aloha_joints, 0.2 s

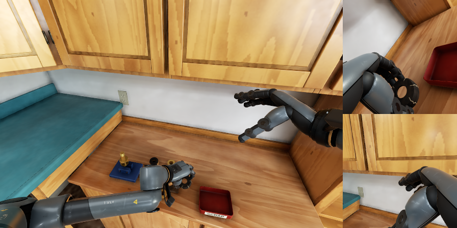R joints 31 59 -2 128 -108 56 -124, 479 -46 514, 19 75 -64, 92 9 38, 96, tips 17 -13 122, 29 106 123, 6 107 125, -18 107 121. L joints 15 54 -53 120 7 -40 43, 511 92 123, 25 -9 -96, -79 56 -26, 49, tips 16 -12 124, 26 -79 125, 6 -77 124, -14 -42 56. Torso joints 690. Base. Camera 134 28 722, 79 26 -55, 31 -95 0
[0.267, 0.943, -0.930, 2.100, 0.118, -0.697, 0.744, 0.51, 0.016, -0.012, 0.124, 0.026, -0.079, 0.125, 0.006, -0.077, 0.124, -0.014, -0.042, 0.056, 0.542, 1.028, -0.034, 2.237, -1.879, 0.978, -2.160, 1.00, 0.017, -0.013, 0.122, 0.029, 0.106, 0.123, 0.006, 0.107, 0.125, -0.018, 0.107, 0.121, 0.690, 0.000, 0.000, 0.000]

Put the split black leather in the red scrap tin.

[0.331, 0.852, -1.017, 2.032, 0.102, -0.632, 0.662, 0.36, 0.016, -0.027, 0.122, 0.026, -0.072, 0.124, 0.006, -0.070, 0.124, -0.013, -0.043, 0.056, 0.541, 1.027, -0.034, 2.237, -1.879, 0.977, -2.161, 1.00, 0.017, -0.013, 0.122, 0.029, 0.106, 0.124, 0.006, 0.107, 0.125, -0.018, 0.107, 0.121, 0.690, 0.000, 0.000, 0.000]
